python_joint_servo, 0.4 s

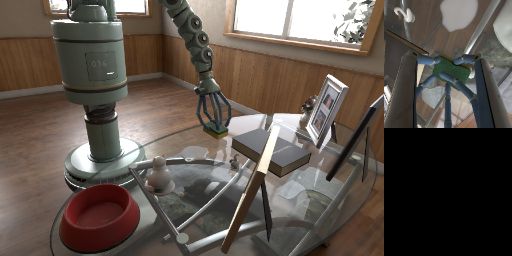R joints -3 29 -27 14 -37 9 -59, 538 318 579, 38 3 -93, -79 53 -31, 49, tips 0 -41 192, 33 -11 192, -9 -12 175, -21 29 192, -39 -13 192. Torso joints 65. Camera 1206 -314 1013, -72 54 -44, 59 81 4
arm.servo_j([-0.051, 0.512, -0.474, 0.240, -0.647, 0.158, -1.030])
arm.gripper.move(0.049)
arm.move_thumb(0.000, -0.041, 0.192)
arm.move_index(0.033, -0.011, 0.192)
arm.move_middle(-0.009, -0.012, 0.175)
arm.move_ring(-0.021, 0.029, 0.192)
arm.move_little(-0.039, -0.013, 0.192)
torso.move(0.065)

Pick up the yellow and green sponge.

arm.servo_j([-0.033, 0.503, -0.426, 0.242, -0.591, 0.171, -1.005])
arm.gripper.move(0.047)
arm.move_thumb(0.000, -0.042, 0.192)
arm.move_index(0.030, -0.010, 0.192)
arm.move_middle(-0.008, -0.012, 0.176)
arm.move_ring(-0.019, 0.026, 0.192)
arm.move_little(-0.040, -0.013, 0.192)
